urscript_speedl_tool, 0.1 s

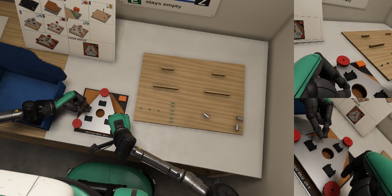R -128 1065 217, -9 100 -1, -24 -2 97, 28, tips 15 17 124, 15 76 126, 6 44 74, -10 40 66, -22 39 60. L -245 1083 305, 73 63 -26, -35 2 -93, 0, tips 15 -40 124, 18 -51 125, 6 -44 68, -10 -41 60, -21 -40 55. Base. Camera 1146, 0 95 31, 100 0 0

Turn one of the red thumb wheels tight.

speedl(in_tool([0.004, 0.002, 0.000, 0.05, -0.18, -0.10]), a=5) # right
rq_move(182) # right
set_thumb([0.000, 0.000, 0.000]) # right
set_index([0.000, 0.000, 0.000]) # right
set_middle([0.000, 0.000, 0.000]) # right
set_ring([0.000, 0.000, 0.000]) # right
set_little([0.000, 0.000, 0.000]) # right
speedl(in_tool([-0.029, -0.002, 0.030, -0.05, 0.05, -0.04]), a=5) # left
rq_move(255) # left
set_thumb([0.000, 0.000, 0.000]) # left
set_index([0.000, 0.000, 0.000]) # left
set_middle([0.000, 0.000, 0.000]) # left
set_ring([0.000, 0.000, 0.000]) # left
set_little([0.000, 0.000, 0.000]) # left
set_base([0.000, 0.000, 0.00])
